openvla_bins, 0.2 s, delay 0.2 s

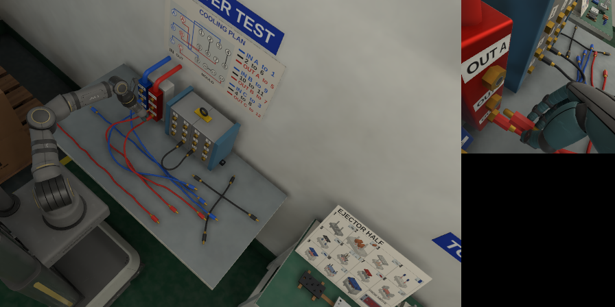R -401 -177 1523, -17 13 98, 67 74 2, 10, tips 13 24 105, 18 49 105, 3 46 106. Base. Camera 1392, 19 -50 -84

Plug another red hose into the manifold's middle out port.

130 126 129 128 128 128 0 128 128 128 128 128 128 128 128 128 128 128 128
